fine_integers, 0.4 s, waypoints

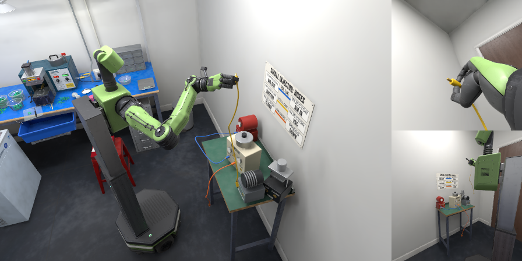R 420 -590 1580, 72 -68 -14, -44 -60 66, 2, tips 18 33 106, 19 56 107, 6 45 63, -10 43 56. Base. Camera -265 -1254 2131, 42 63 -65, 79 -60 -7
41995,-58990,158038,18747,-192,11897,242,1769,3347,10631,1899,5640,10746,623,4538,6304,-1010,4293,5617,0,0,0

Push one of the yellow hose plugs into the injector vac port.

48579,-51335,145807,21455,2964,11639,0,1927,5532,9445,2380,3391,8775,625,4490,6319,-1007,4238,5661,-20,0,-2
